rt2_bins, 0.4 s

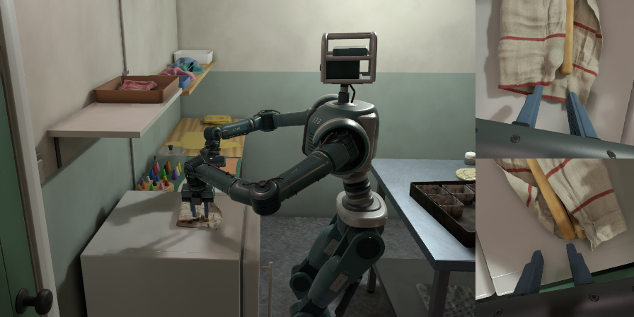R 533 -94 59, 0 31 -95, 100 1 0, 34. L 522 178 54, 0 -30 -95, -100 -2 0, 35. Base. Camera 203 1672 773, 12 -94 -32, -99 -12 0

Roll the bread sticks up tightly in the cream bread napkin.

0 126 128 140 118 128 128 157 127 118 142 158 128 137 157 128 128 128
